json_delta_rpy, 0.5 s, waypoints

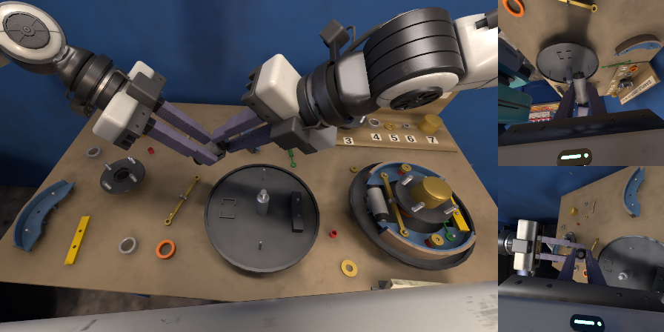R 397 14 231, 33 65 -68, -8 -70 -71, 24. L 402 47 200, -9 -69 -72, 99 -12 -1, 28. Base. Head -4 54. Camera 143 -6 506, 58 -4 -81, -7 -100 0

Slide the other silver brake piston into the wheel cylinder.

{"right": {"position": {"x": -1.7, "y": -5.7, "z": 5.8}, "rotation": {"roll": 0.0, "pitch": 0.3, "yaw": 0.2}, "grip": 0.31}, "left": {"position": {"x": -1.6, "y": -5.3, "z": 6.6}, "rotation": {"roll": -1.1, "pitch": -0.9, "yaw": -0.6}, "grip": 0.00}, "base": {"forward": 0.1, "left": 0.0, "turn_left": 0.1}}
